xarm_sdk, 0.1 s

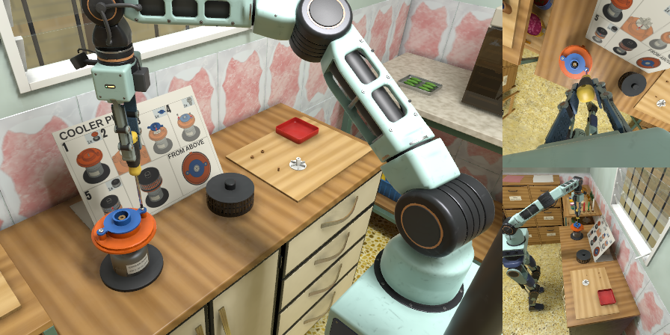R 572 215 1183, 1 -1 -100, 66 -76 1, 31. Base. Camera -81 547 1637, 56 -59 -59, -71 -70 3
arm.set_servo_cartesian([572.3, 215.5, 1183.3, 179.4, -0.2, 41.0])
arm.set_gripper_position(190)
base.move(0.0, 0.0, 0.0)

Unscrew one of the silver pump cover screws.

arm.set_servo_cartesian([573.2, 214.3, 1179.3, 179.8, 0.0, 69.0])
arm.set_gripper_position(135)
base.move(0.0, 0.1, 0.0)
